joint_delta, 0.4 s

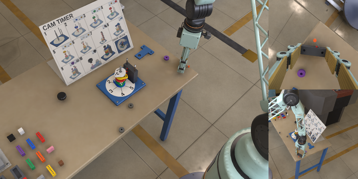R joints 27 43 128 1 10 -57, 564 -270 836, 0 0 -100, -49 87 0, 73. Torso joints 155. Camera 85 585 1860, 41 -43 -80, -68 -73 5

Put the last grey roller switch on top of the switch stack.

R450456497494547776490
